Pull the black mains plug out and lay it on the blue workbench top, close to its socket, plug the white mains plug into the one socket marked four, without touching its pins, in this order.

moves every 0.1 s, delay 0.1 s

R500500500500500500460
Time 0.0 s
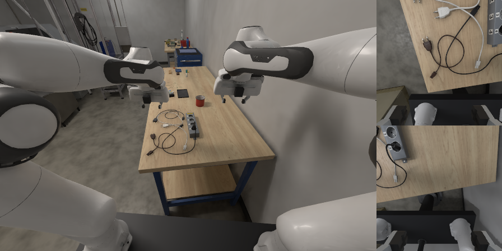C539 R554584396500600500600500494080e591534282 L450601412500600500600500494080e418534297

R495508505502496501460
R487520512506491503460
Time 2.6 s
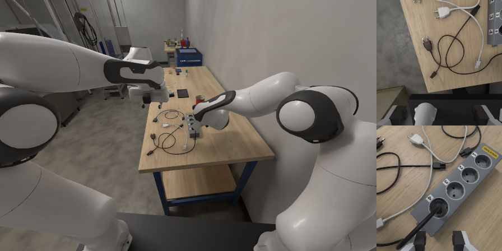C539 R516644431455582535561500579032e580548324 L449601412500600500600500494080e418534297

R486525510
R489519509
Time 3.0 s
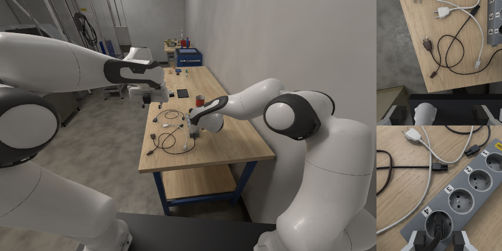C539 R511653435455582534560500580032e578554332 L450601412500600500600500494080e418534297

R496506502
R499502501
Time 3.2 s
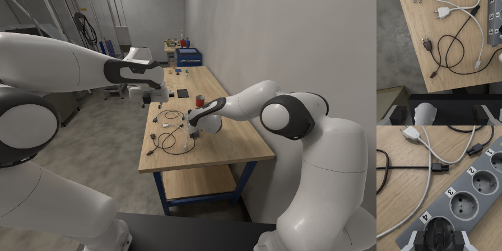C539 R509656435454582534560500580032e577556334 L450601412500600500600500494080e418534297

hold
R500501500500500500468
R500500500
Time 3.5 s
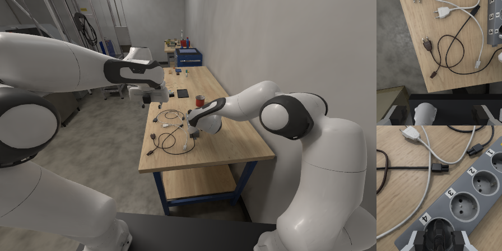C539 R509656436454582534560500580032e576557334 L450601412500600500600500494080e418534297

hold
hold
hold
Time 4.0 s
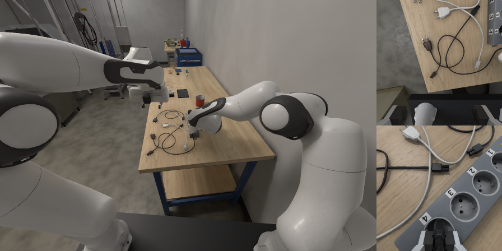C539 R509656435454582534560500580013e577557334 L450601412500600500600500494080e418534297

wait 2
R499496502501500500500
R499491504502501501500
R499485504
R499479504503500501500
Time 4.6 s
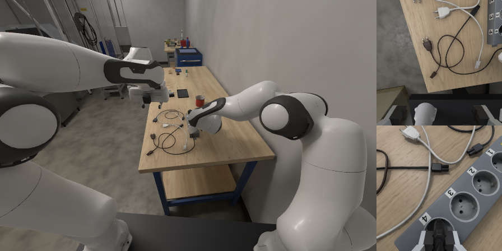C539 R509656435454582534560500580012e576557334 L450601412500600500600500494080e418534297

R500476502502500500500
R501478500500500500500
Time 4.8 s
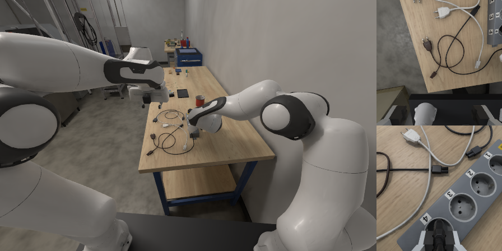C539 R509653436454582535560500580013e577555333 L450601412500600500600500494080e418534297

R500482497
R500481499
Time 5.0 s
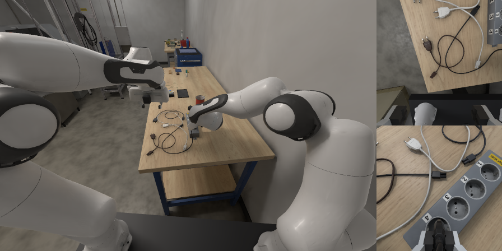C539 R509648436454582535560500580012e577553330 L450601412500600500600500494080e418534297

R500487500
R500495500
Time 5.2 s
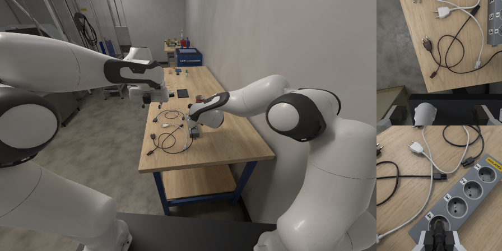C539 R509643436454582535560500580012e577551328 L450601412500600500600500494080e418534297

hold
hold
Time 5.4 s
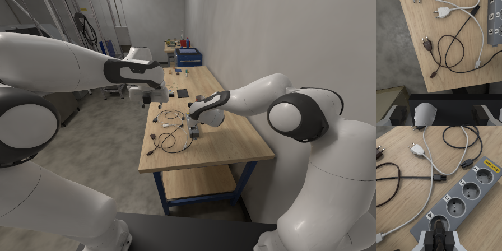C539 R509642435454582535560500580012e577551328 L450601412500600500600500494080e418534297

R507499499494501495500
R515498498487503490500
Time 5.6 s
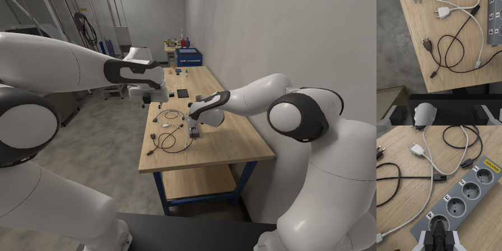C539 R509642435455583534560501580012e577551327 L450601412500600500600500494080e418534297

R519496497486504488500
R519498496486503487500
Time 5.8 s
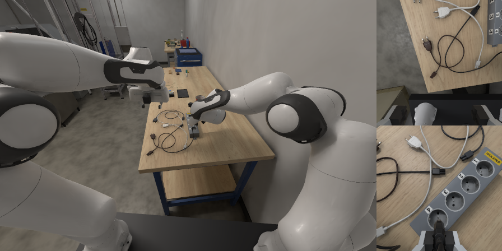C539 R512642435461588528562503578012e576550326 L450601412500600500600500494080e418534297

R519500496485502488500
R519500497485503488500
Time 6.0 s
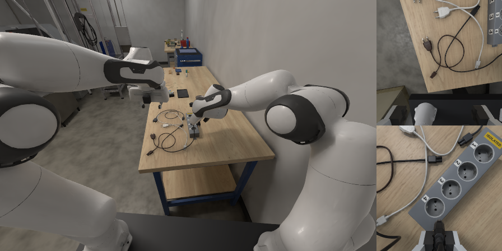C539 R517641434470594519564505576012e575550325 L450601412500600500600500494080e418534297

R520502497485503488500
R518502496486503488500
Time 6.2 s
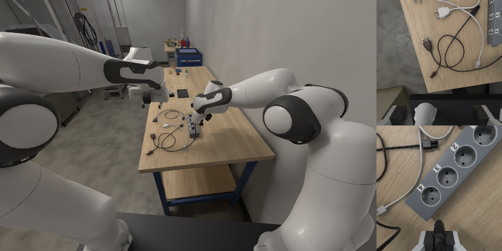C539 R521642434479597509567508574012e575551326 L450601412500600500600500494080e418534297

R517504497486503488500
R517506497485502487500
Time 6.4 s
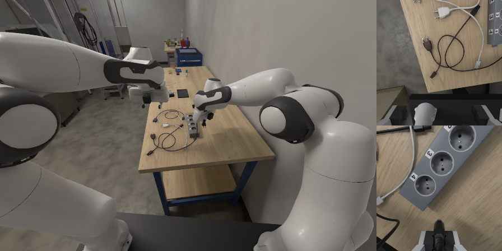C539 R525642433488599499569509571012e574552328 L450601412500600500600500494080e418534297

R516509497485502488500
R515510497485503488500
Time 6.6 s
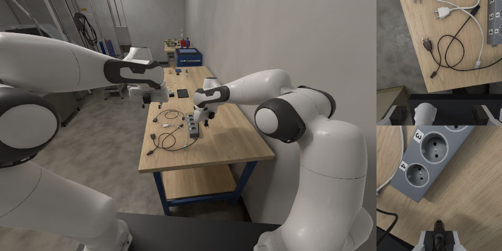C539 R529643432498599488572510569012e573556332 L450601412500600500600500494080e418534297

R513512497485503488500
R511514497485503488500
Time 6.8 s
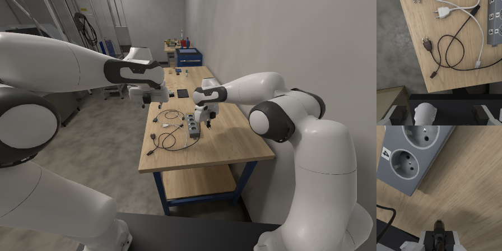C539 R533645431506597477575511566012e571560336 L450601412500600500600500494080e418534297

R509516497485503488500
R508517498485502488500
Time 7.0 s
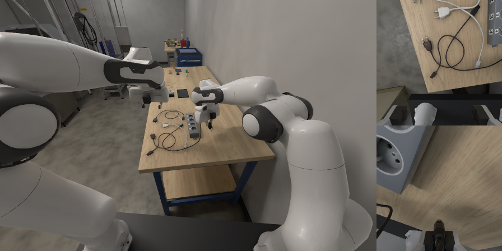C539 R535648431514593467577511563012e569566341 L450601412500600500600500494080e418534297

R506520498487502491500
R504522498490501493500
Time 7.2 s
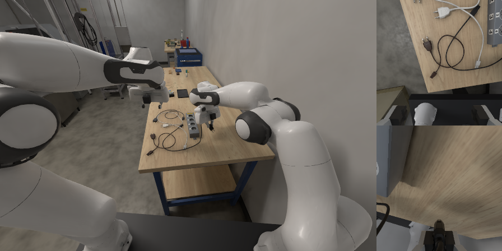C539 R538651430522587457580510560012e567575346 L450601412500600500600500494080e418534297

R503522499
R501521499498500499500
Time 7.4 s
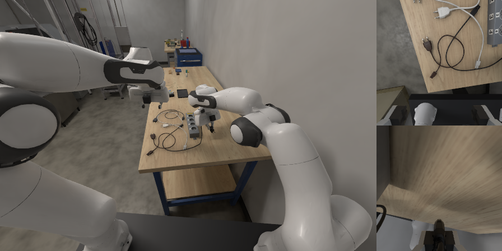C539 R539655430526583450581510558012e565583350 L450601412500600500600500494080e418534297

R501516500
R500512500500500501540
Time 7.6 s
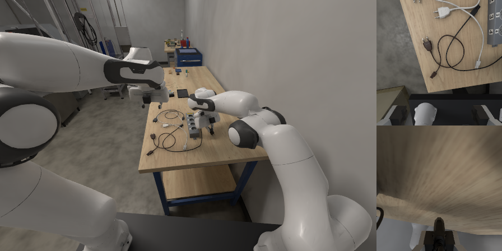C539 R539660430527581449581510558012e565586351 L449601412500600500600500494080e418534297

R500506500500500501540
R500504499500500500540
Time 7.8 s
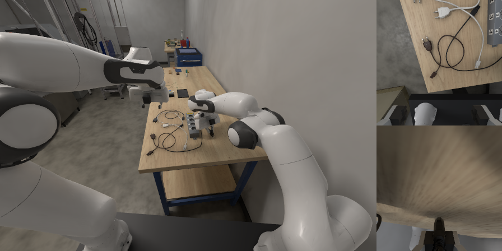C539 R539662430527581448581510558012e565587351 L450601412500600500600500494080e418534297

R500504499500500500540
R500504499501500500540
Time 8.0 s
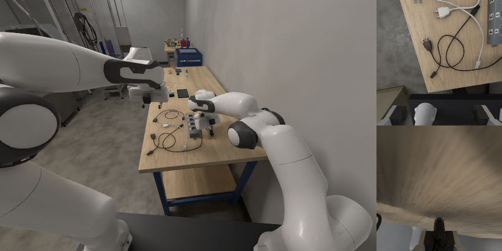C539 R539662430527581448581510558012e565587351 L450601412500600500600500494080e418534297

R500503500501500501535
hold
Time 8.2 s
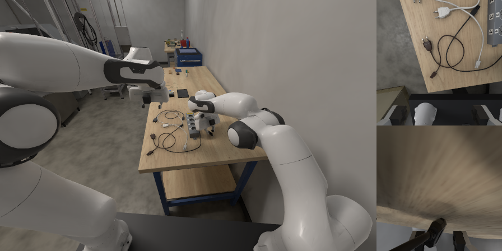C539 R539663430527581448581510558045e565587351 L450601412500600500600500494080e418534297

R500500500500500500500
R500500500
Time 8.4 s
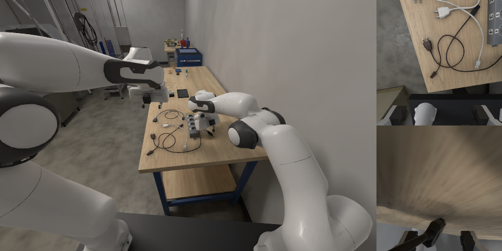C539 R539663430526582449581510558052e565587351 L450601412500600500600500494080e418534297

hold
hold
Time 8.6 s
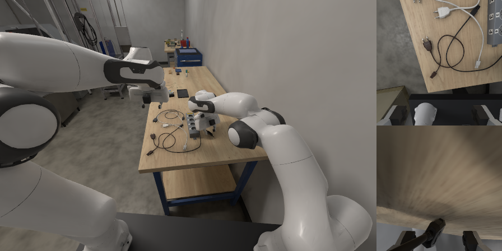C539 R539663430527582449581510558058e565587351 L450601412500600500600500494080e418534297

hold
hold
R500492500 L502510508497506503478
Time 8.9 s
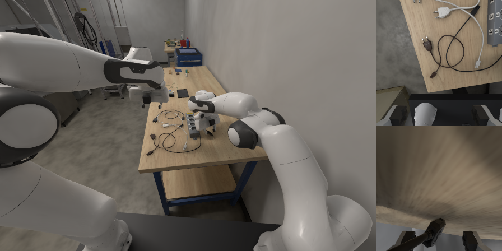C539 R539663430527582449581510558058e565587351 L450601412500600500600500494080e418534297

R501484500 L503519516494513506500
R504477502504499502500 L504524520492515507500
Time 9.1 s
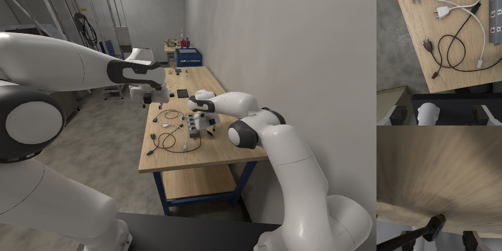C539 R539660430527582449581510558058e565585350 L450606415495600496599504484078e419535303

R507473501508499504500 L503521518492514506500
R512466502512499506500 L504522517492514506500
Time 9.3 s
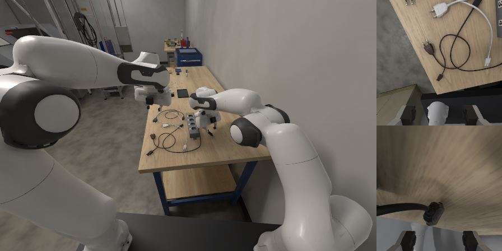C539 R540656430525584452580509559058e566582349 L451609419491599491597507476058e420536308

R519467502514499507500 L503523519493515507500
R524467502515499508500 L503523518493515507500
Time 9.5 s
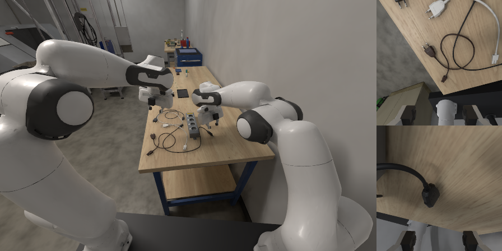C539 R544648430522589460579507560058e569572344 L451614423485598487593509465058e422538316

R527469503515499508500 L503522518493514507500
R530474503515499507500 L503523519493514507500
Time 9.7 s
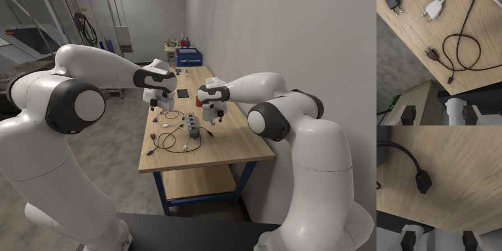C539 R549641431516594471578505562058e573561338 L452619427478596483588512453058e424541323

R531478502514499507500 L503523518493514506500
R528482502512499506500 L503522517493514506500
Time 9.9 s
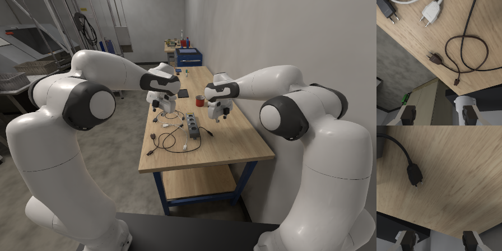C539 R556636432512598482578503563058e578553331 L453624431471594481581513443058e426545330

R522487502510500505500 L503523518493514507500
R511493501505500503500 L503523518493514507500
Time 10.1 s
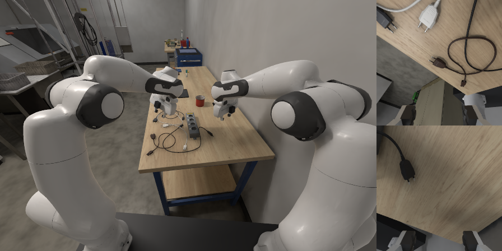C539 R563632432506599492577500563058e583547323 L453630436463590479572513431058e429552340

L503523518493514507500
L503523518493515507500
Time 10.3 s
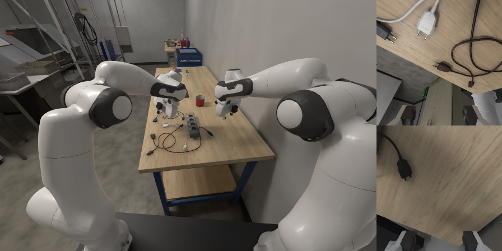C539 R564631432505600493577500564058e583546323 L454634439458588478565513425058e431554343

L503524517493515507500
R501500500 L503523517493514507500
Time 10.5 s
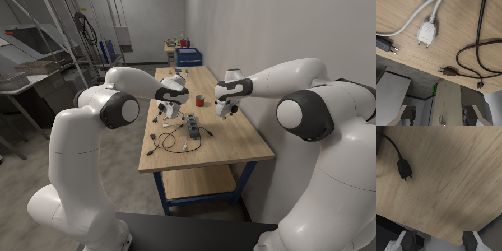C539 R564631432505600493577500564058e583546323 L454639443451584478555511417058e434560348

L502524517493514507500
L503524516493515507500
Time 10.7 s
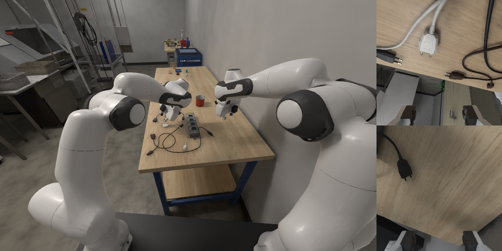C539 R564631432505600493577500564058e583546323 L455644447445581479545508411058e437566352

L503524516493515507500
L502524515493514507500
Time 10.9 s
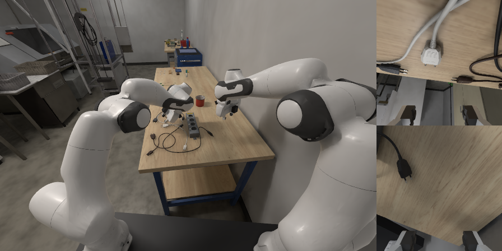C539 R564631432505600493577500564058e583546323 L456649450438577482534505406058e439573356

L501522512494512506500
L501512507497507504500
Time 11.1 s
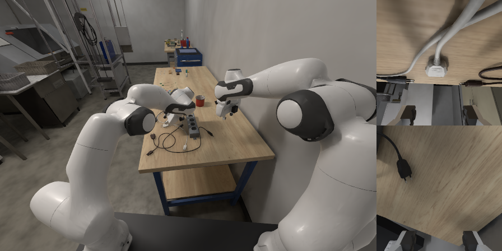C539 R564631432505600493577500564058e583546322 L456655453433572484524501403058e442579359

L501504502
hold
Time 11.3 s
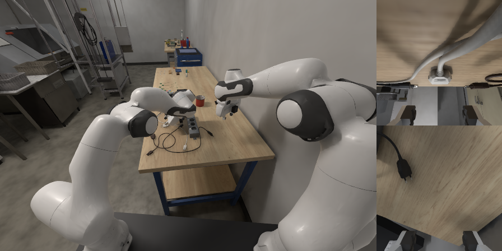C539 R564631432505600493577500564058e583546323 L456657455431571485520500402058e444583360

hold
L497509499501500497486
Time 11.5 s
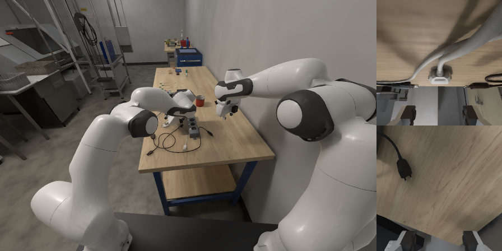C539 R564631432505600493577500564058e583546323 L456657454431571486520500402058e444583360

L494518497501500494500
L493519497501499495500
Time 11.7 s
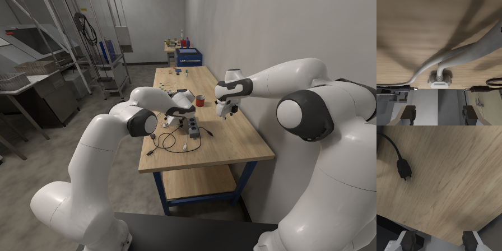C539 R564631432505600493577500564058e583546323 L455660454433573486520500402058e443582360

R500500500 L497516498501499497500
L499512499
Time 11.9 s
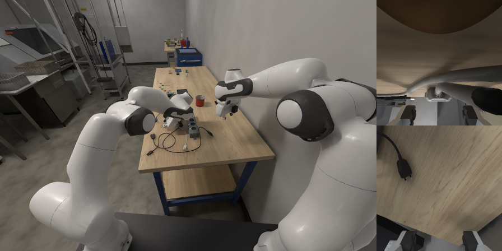C539 R564631432505600493577500564058e583546323 L454664453435575486521500402047e441581360

L499510500500500499500
L502506501
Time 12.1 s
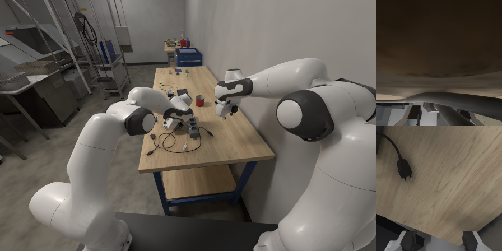C539 R564631432505600493577500564058e584546323 L454666453435575486521500402044e441581360

L505501501500500500500
L505500501499500504500
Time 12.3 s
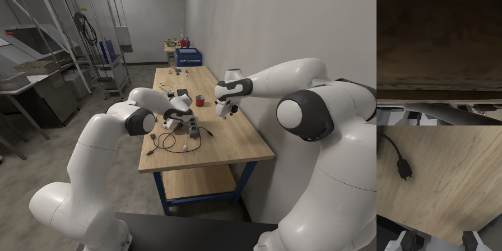C539 R564631432505600493577500564058e583546323 L455667454436575486521500402044e441582361

L503500502498500507500
L502500501499500505500
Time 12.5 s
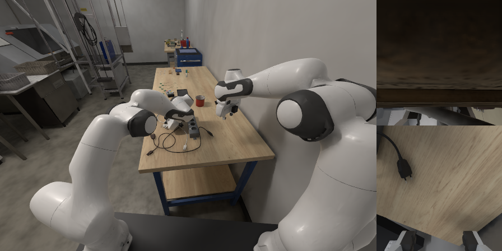C539 R564631432505600493577500564058e583546323 L455667454433573485521500402044e442584361

hold
hold
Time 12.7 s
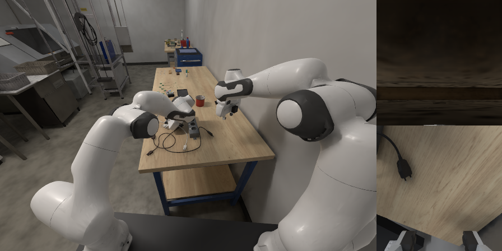C539 R564631432506600493577500564058e584546323 L456667454431571485521500402044e444587361

L500501500500500500460
R500500500 L500501500500500500460
